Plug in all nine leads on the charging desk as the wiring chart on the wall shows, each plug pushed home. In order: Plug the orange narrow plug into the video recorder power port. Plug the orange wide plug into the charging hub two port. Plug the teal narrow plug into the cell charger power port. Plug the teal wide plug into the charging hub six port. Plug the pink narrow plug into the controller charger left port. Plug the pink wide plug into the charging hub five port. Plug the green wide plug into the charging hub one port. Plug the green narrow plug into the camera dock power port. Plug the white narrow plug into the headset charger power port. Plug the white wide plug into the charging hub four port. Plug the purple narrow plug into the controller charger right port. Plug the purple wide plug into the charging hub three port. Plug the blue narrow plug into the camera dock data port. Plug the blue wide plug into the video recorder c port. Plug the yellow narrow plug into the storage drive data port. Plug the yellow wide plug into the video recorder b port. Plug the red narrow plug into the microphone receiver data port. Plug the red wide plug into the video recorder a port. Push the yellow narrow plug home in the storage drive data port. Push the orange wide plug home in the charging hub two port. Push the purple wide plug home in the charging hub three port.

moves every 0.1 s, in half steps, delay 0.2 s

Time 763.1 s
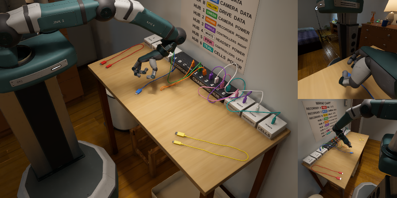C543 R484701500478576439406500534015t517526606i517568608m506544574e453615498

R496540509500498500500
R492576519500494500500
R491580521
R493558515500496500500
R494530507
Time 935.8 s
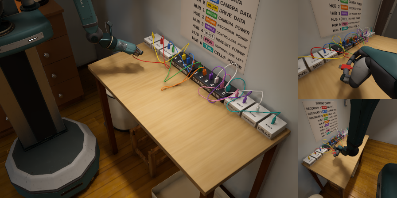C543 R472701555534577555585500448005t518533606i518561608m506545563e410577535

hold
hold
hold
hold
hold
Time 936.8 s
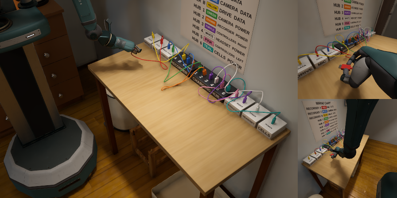C543 R478702553532580551585500447005t518533606i518561608m506545563e409578536

R572496458474486507500t501507497i501494497
R558492469470480506500t500508497i501493497
R548490477471476504500t500509496i501492496
R540488484471474504500i502491496
R535488489472474504500t501506497i501494497
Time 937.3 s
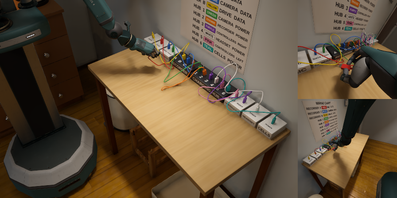C543 R496702543520592534592494461005t518533606i518561608m506545563e411582531

R532488492473474502500t501504498i501496498
R531488496475474503500
R529488498475474503500t500504498
R529486498475472503500
R529486498475472503500
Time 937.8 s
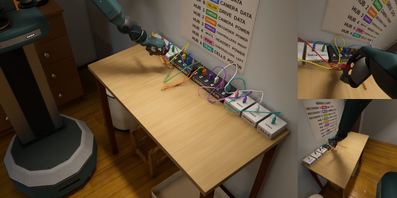C543 R504699541511598514599491487005t518533606i518561608m506545563e412584531

R529488500475472503500
R528490502475472503500
R530490502475470501500
R530488504475470501500
R531490507477470501500t500505498
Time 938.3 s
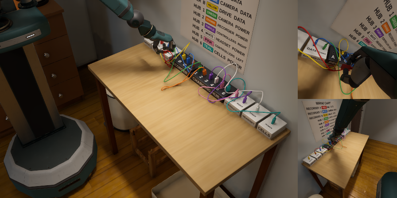C543 R512696540508599493599493516005t518533606i518561608m506545563e413588532

R532490511478470499500t500506497i500495498
R534494515478470497500t501507497i501494497
R534496522478470495500i501493497
R536502532479470494500t501509496i502492496
R541510539480470490500t501510495i502491496
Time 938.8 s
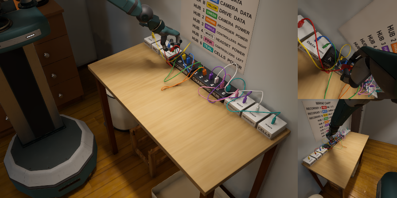C543 R521694543513596475590499543005t518533606i518561608m506545563e415596534

R541532539484476490500
R536552534489482492500
R524556521495490495500
R512546511
R505524505t500508496i500493496
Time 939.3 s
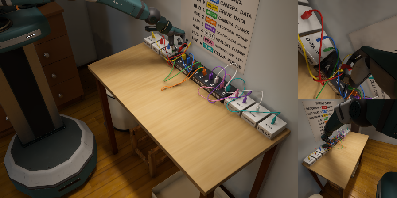C543 R531703551525591466580501560005t518533606i519561608m506545563e418616538

Rt500505498i500495498
Rt500504498i500496498
hold
R500500500
R500504502506506499500i500497498
R497508504513512499500m500499501
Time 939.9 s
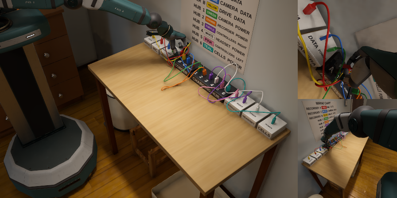C543 R532706552525591466580500560005t518533606i518561608m506545563e417621538

R497508504515514499500t500503499
R497508504512514501500i501497499m500499502
R497510504508508500500
R498510502
R498510502
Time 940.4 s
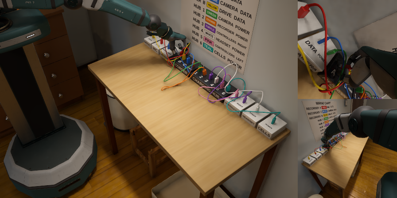C543 R531708553523594473586494551005t518533606i518561607m506544564e417621538

R495510503i500497499m500500501
R495510503t500504498
R497504504i500496498m500500499
R495502505t501505498i501495498m500501498
R494502507t501506498
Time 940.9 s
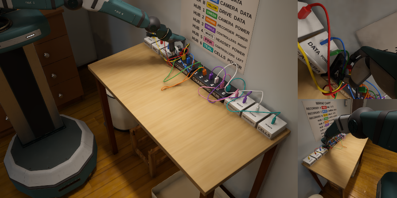C543 R531710553523594474586493551005t517533606i518561608m506544566e417622539

R494502509500498500500i501494497
R492504511m500500499
R492506511
R492506511500498502500
R494506507
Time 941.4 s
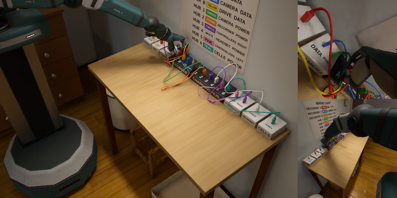C543 R529710555523594474585493552005t516533606i518561607m506545563e417619539

hold
hold
hold
Rt502511495i502491496m500500501
R498504502t503515492i503487493
R498508502i503486493
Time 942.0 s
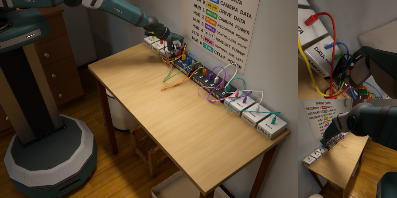C543 R529710556523594474585493552005t516533607i518561607m506545562e417619540

R498512502
R496516501t503516491
R496520501
R500510500t502508497i500494498
R498506498t501505499i498497500m500500499
